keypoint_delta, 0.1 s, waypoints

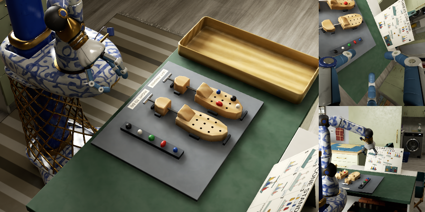R -119 1017 1066, 66 69 -28, -7 -32 -95, 73, tips 0 -51 147, 36 21 144, -36 21 144. Base. Camera 1357, 1 73 68, 100 -1 0

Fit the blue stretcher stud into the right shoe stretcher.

R546516474454521514508535573t500513493i487493489m514492489 B500500500
